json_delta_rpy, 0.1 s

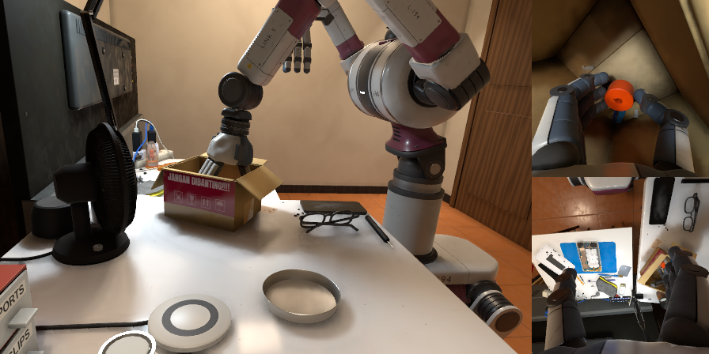R 458 47 325, 0 0 -100, 0 100 0, 126, tips 0 -75 145, 23 74 147, 0 74 147, -23 74 147. L 627 254 35, 14 7 -99, -94 -30 -15, 40, tips 0 29 145, 23 -24 146, 0 -28 147, -23 -25 146. Camera 641 975 301, -14 -95 -28, -99 13 6

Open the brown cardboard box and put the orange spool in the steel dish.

{"left": {"position": {"x": -0.1, "y": 0.0, "z": 19.2}, "grip": 0.18, "thumb": {"thumb_x": 0.0, "thumb_y": -1.0, "thumb_z": -0.5}}}
